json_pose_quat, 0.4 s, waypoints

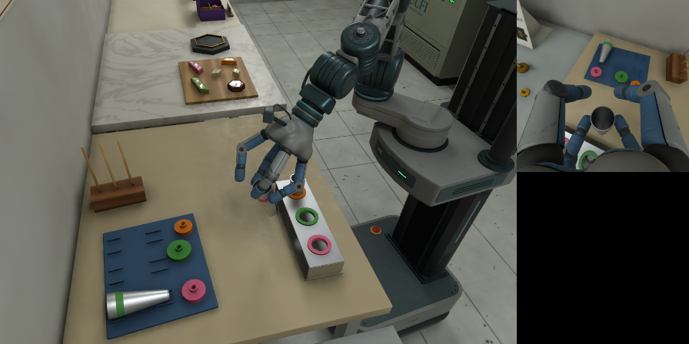R 618 153 200, 64 18 -74, -30 -83 -47, 60, tips 0 -39 156, 38 0 156, 0 40 157, -41 0 157. Base. Camera 816 672 735, -27 -70 -67, -94 34 2
{"arm": {"position": [0.618, 0.153, 0.200], "rotation": [0.179, -0.905, 0.227, -0.311], "gripper": 0.060, "thumb": [0.000, -0.039, 0.156], "index": [0.038, 0.000, 0.156], "middle": [0.000, 0.040, 0.157], "ring": [-0.041, 0.000, 0.157]}, "base": [0.000, 0.000, 0.000]}

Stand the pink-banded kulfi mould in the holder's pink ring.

{"arm": {"position": [0.465, 0.213, 0.190], "rotation": [0.185, -0.939, 0.144, -0.253], "gripper": 0.057, "middle": [0.000, 0.036, 0.156], "ring": [-0.037, 0.000, 0.156]}}
